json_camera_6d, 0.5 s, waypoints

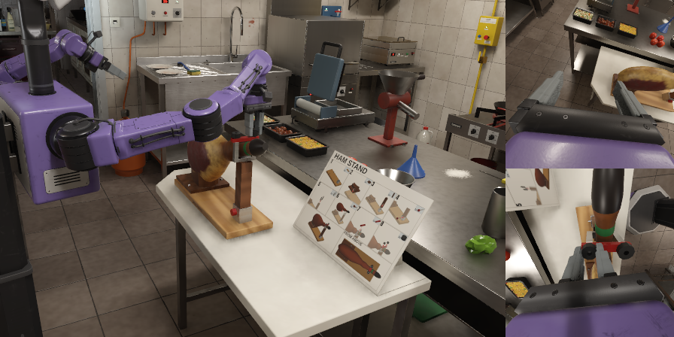R 3 -121 1427, -4 92 38, -83 18 -53, 25. L -530 -374 1743, 63 38 68, 60 33 -73, 94. Base. Camera 774, 4 -92 -38
{"right": {"position": [0.003, -0.121, 1.427], "rotation": [0.562, 0.338, -0.755, -0.826, 0.180, -0.534], "gripper": 0.025}, "left": {"position": [-0.530, -0.374, 1.743], "rotation": [0.497, -0.867, 0.019, 0.596, 0.326, -0.734], "gripper": 0.094}, "base": [0.000, 0.000, 0.000]}

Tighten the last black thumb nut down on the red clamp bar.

{"right": {"position": [0.003, -0.121, 1.428], "rotation": [-0.565, 0.295, -0.771, -0.824, -0.251, 0.508], "gripper": 0.000}, "left": {"position": [-0.530, -0.374, 1.743], "rotation": [0.497, -0.867, 0.019, 0.596, 0.326, -0.734], "gripper": 0.094}, "base": [0.000, 0.000, 0.000]}
